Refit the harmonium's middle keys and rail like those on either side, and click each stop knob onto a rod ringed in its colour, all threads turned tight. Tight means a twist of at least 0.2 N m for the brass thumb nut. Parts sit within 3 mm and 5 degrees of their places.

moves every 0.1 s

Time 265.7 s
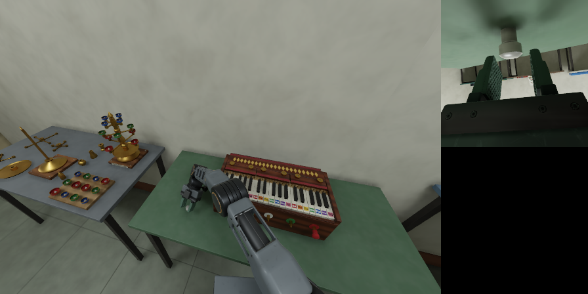C538 R457690363466575443586500449040e508609327

R500514500
R501510500
R500505500
R500502500
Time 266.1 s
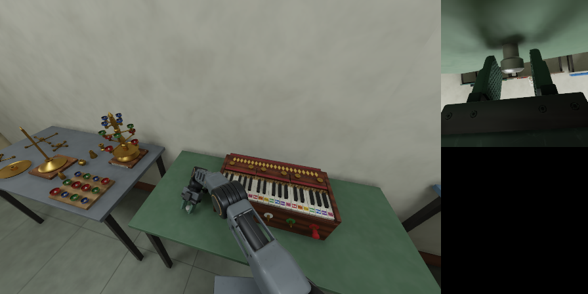C538 R457694363466575443586500449040e508612327

hold
R500500500500500500460
hold
hold
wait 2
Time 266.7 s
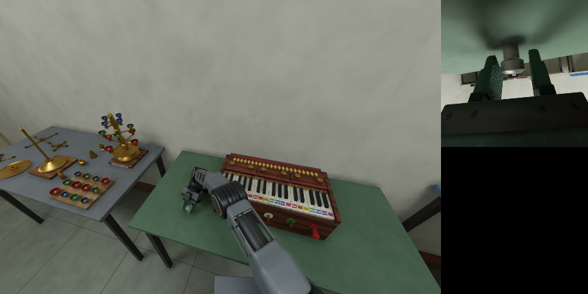C538 R457694363466575443586500449033e508613327

hold
hold
hold
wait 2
R500487500
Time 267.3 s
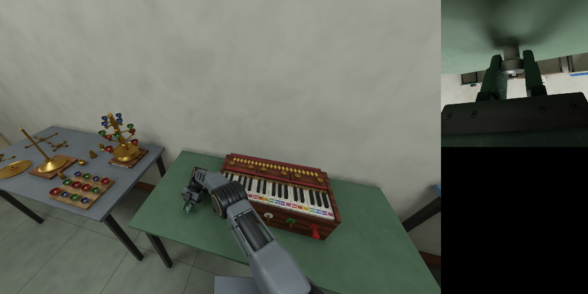C538 R457694363466575443586500449025e508613327

R502473499501500500500
R508460496507498497500
R516454492514497494500
R523449487521495491500
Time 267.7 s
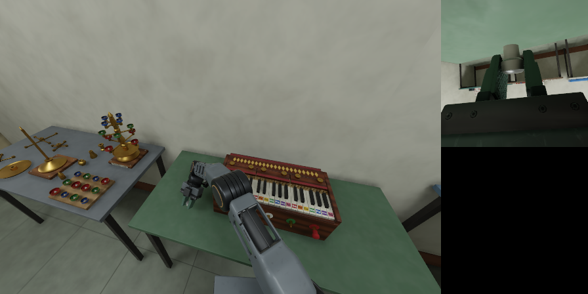C538 R460679361470582451587502450025e509593323

R530453483526493488500
R536466481531492484500
R539482480533491482500
R540495480532491481500
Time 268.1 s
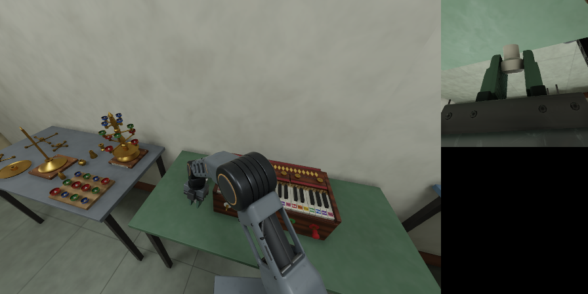C538 R474665354492599488592502461025e514563304

R537501482530491481500
R532503484527492483500
R527503486524493484500
R525503487521494485500
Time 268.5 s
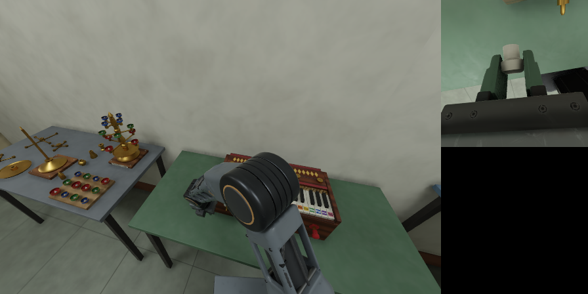C538 R488666347516595527596492471025e516553291

R525504487520495485500
R526509486521495484500
R526517486522495483500
R524526491519495485500
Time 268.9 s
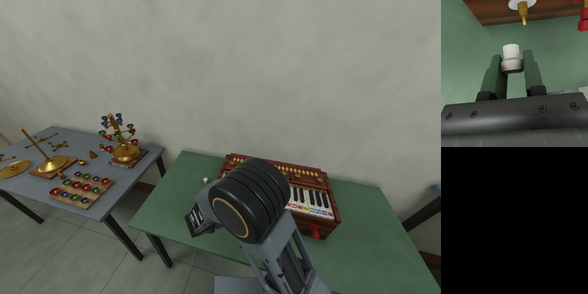C538 R499670341533577555594478474025e510555289

R520531499515496488500
R515522511509498493500
R510508519
R506500515501500500500
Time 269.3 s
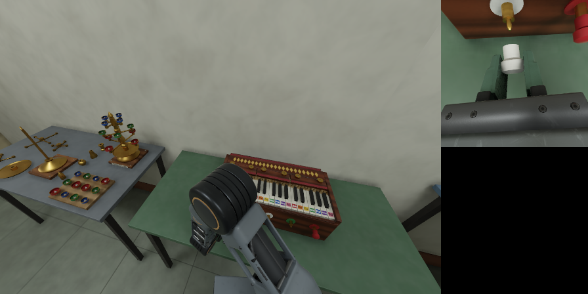C538 R507679344539563567592471474025e503564297

hold
hold
R500500500
hold
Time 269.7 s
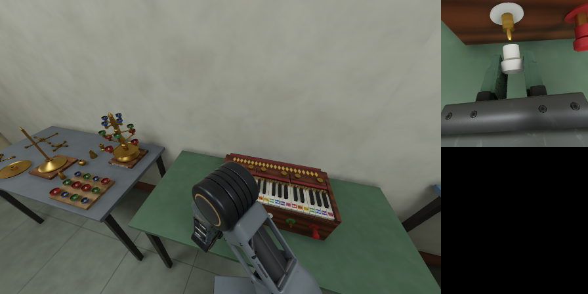C538 R507678346539563567592471474025e503564297

R501500502
R501500503
R501500504
R501500504
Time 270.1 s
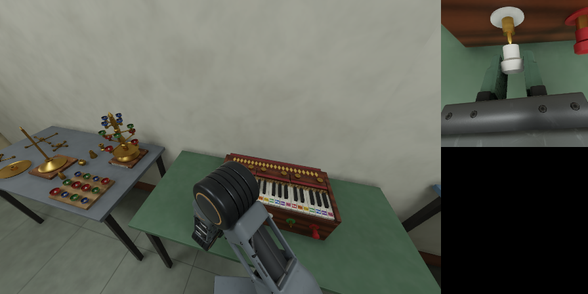C538 R507678347539563567592471474025e504565298

R501500505
R502500505
R502500504
R501500504
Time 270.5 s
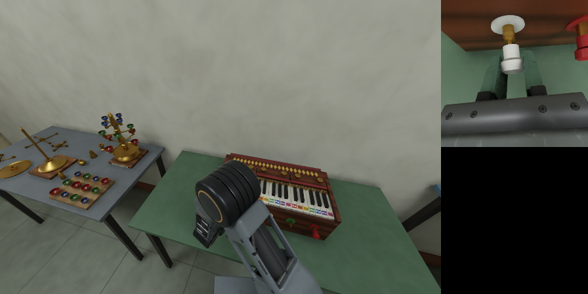C538 R508679349539563567592471474025e504565299

R501500504
R501500504
R501500502
hold
hold
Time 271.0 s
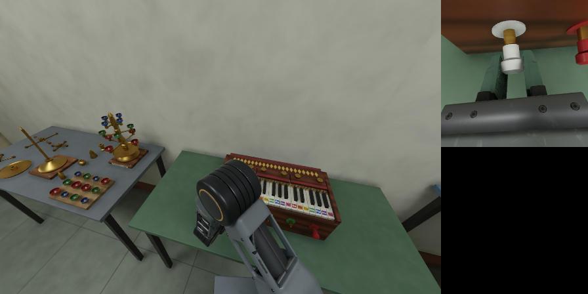C538 R508679350539563567592471474025e505565300

hold
R501500502
R502500504
R502500506
R502500507
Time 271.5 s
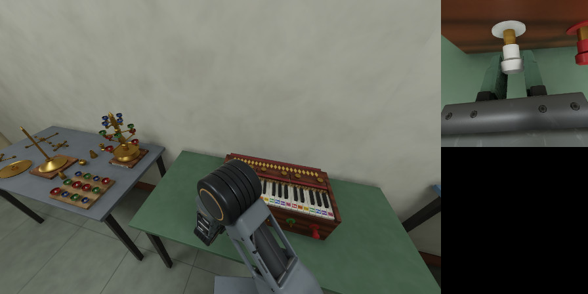C538 R508679351539563567592471475025e505565300

R503500509
hold
R503500509
hold
hold
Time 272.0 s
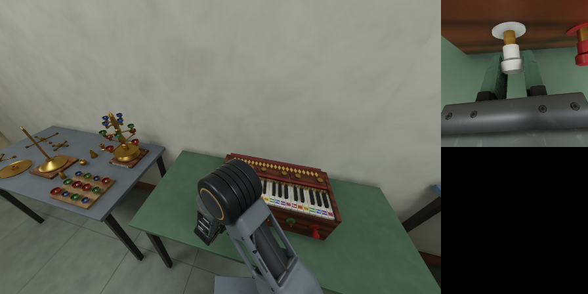C538 R509678351539563567592471475025e506565301

R502500503
R501500499
R501500498
R500500498
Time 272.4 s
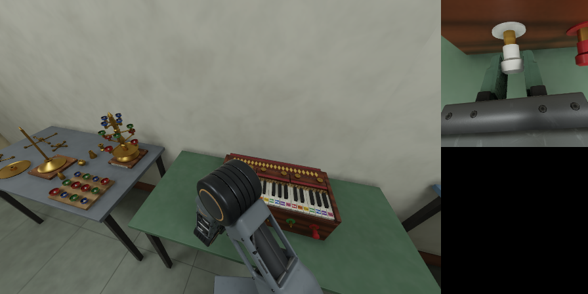C538 R508678350538563567592471475025e505565300

hold
hold
R501500499500501499511
R501500500
R501500500500500500500
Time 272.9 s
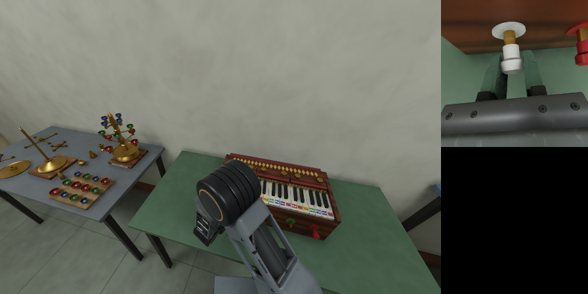C538 R508678350539563567592470475025e505565300

hold
hold
hold
hold
hold
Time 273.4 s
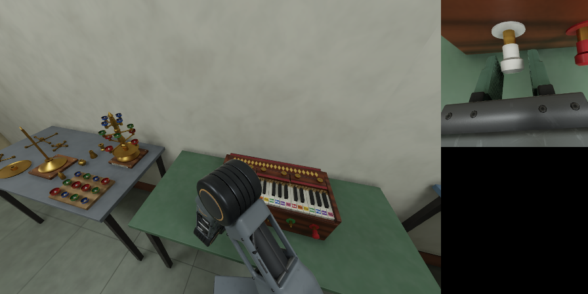C538 R508678350539563567592470475036e505565300

R497500488
R493497478
R492483482498497496500
R493469496496493492518
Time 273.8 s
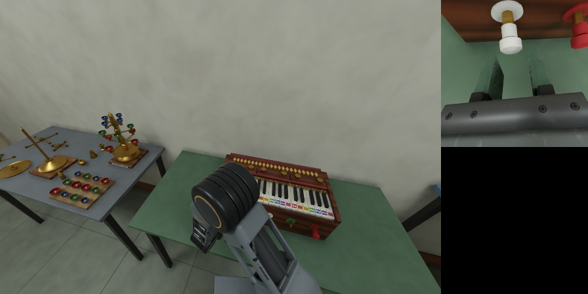C538 R506677345539563567592470475036e504562295

R493459511492489488500
R492455521490485484500
R492453526489483482500
R492454527489482481500
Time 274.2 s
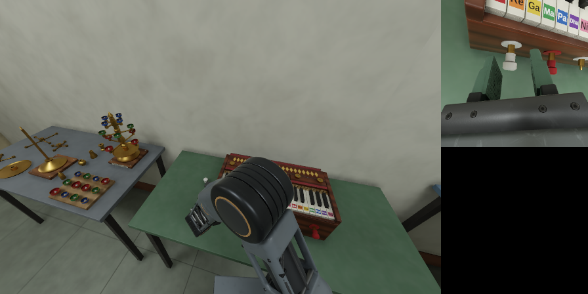C538 R502658351539564567585448500045e514552288

R491459528488482480500
R490464531487480478500
R489477534486477475500
R488488538485475473500
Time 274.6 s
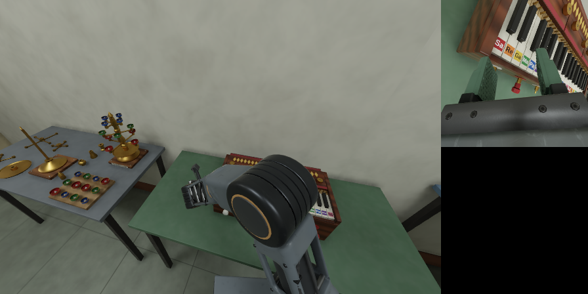C538 R498643364539564566561428534054e518550287

R488497539484474472500
R488500539483473472500
R487503540483472472500
R487505540484473473500
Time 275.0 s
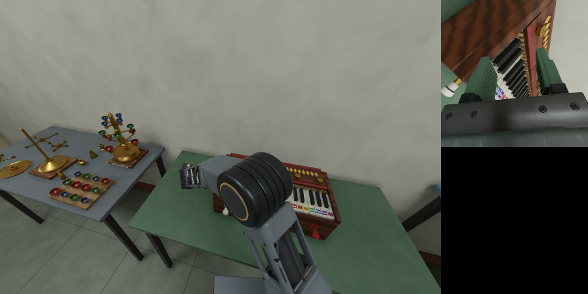C538 R493642379539565565518425564054e514557296

R487507539484473473500
R487509539483473472500
R487518539483473473500
R487529539484473474500
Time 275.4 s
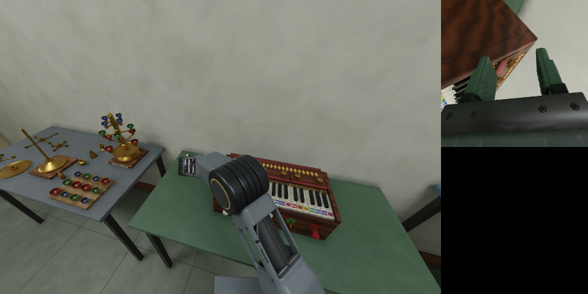C538 R487647398539566565458451576054e509568307

R489542534486476477500
R490552529488479480500
R491557526490481482500
R491556525490482483500
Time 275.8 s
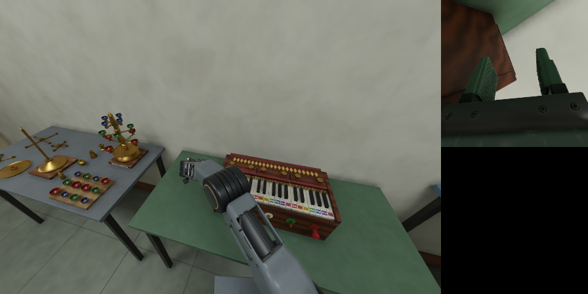C538 R483667411539566565425482564054e504589318

R493546520492485486500
R495535514494489490500
R497519507497494494500
hold
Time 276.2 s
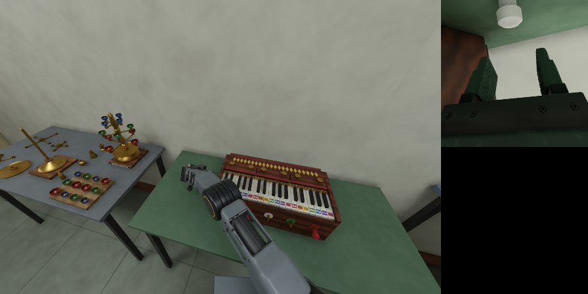C538 R481682417539566564414500552054e502607323

R499501500
hold
hold
R498509500500500500486
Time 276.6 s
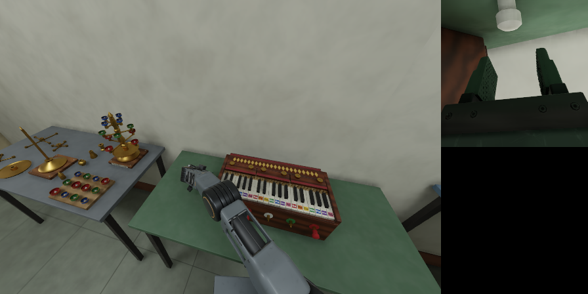C538 R480682417539566565414500551054e502607323

R497517500
R498520500
R499517500
R500515500
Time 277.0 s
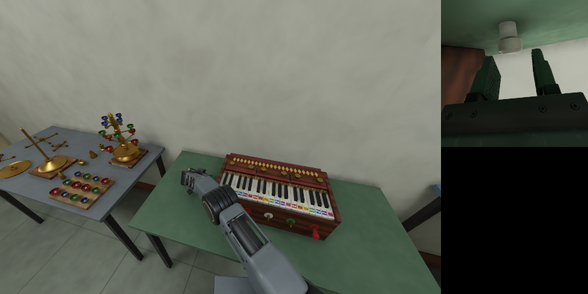C538 R480688417539566564414500551044e501614323

R500514500
R500509500
R500506500
hold
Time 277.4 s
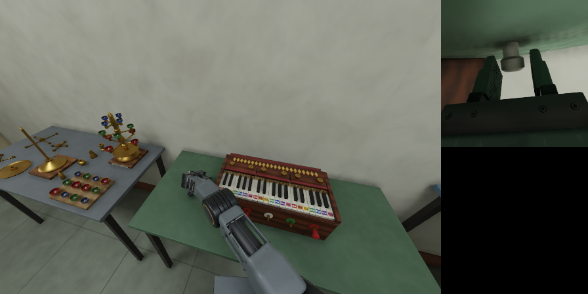C538 R480694417539566565414500551040e501618323

hold
hold
R500500500500500500460
hold
hold
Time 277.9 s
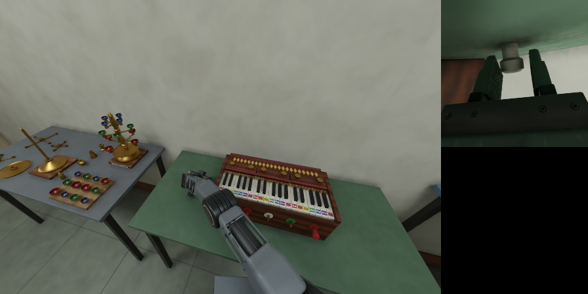C538 R480694417539566565414500551034e501619323

hold
hold
hold
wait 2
R500488499
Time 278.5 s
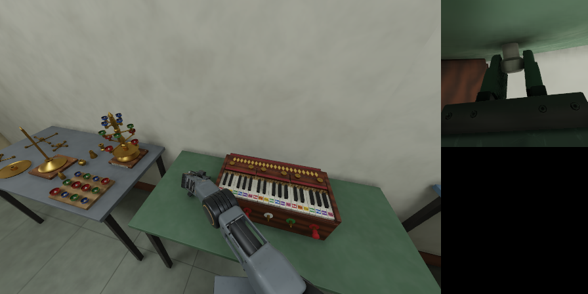C538 R480694417539566565414500551025e501619323

R500475499
R500459500
R501452500
R501443500
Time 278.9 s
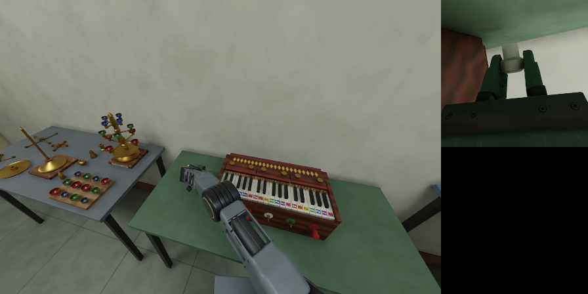C538 R480679417538566565414500551025e502605322

R501441499
R500441500
R500444500
R501453500
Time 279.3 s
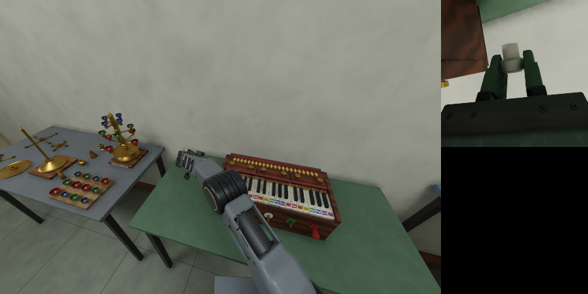C538 R479654417538566565414500551025e504590319

R501467500
R500482500
R500493500
hold
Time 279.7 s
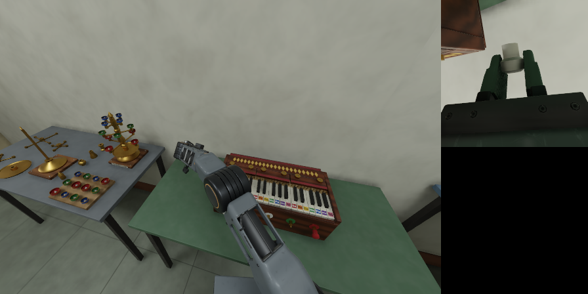C538 R480645417539566565414500551025e505586317

hold
hold
hold
B496500500
B483500500
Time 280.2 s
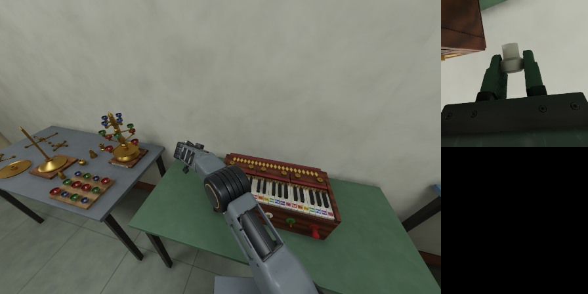C538 R480646417539566564414500551025e505586317

B467500499
B457500499
B455500499
B464500500
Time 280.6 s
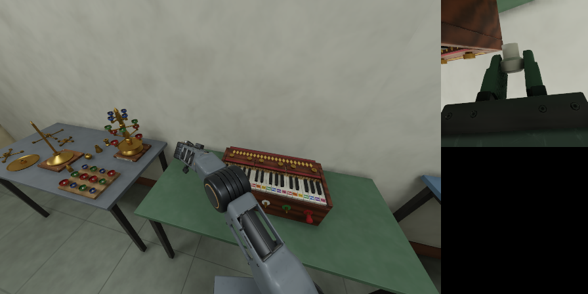C538 R480645417539566565414500551025e505586320

B480500500
hold
hold
hold
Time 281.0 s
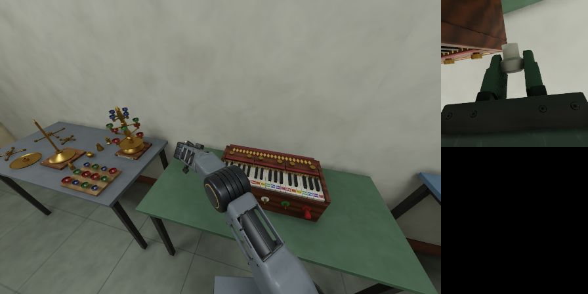C538 R480645417539566565414500551025e505586317

hold
hold
R511500490504507505500
R522499478508516510500
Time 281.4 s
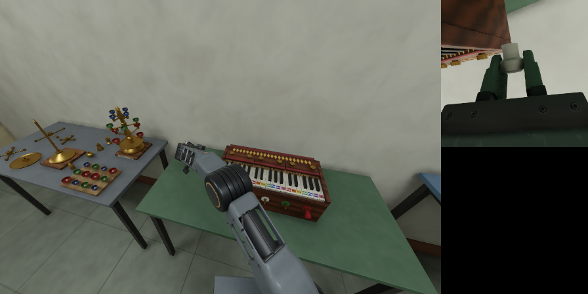C538 R483645414540565564418494557025e506583316

R532498468512522515500
R537500464514526517500
R542500460516529518500
R543499459517530518500
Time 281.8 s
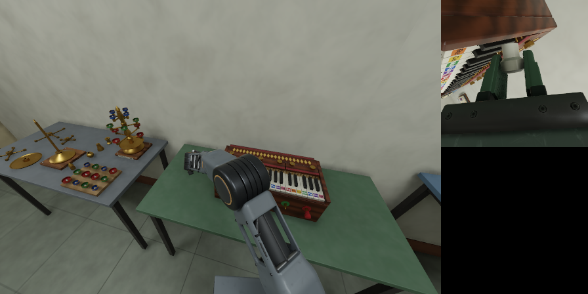C538 R498645399548563561449463578025e512569309

R543500458519530519500
R544500457521530519500
R544500457522530518500
R545501456523530517500
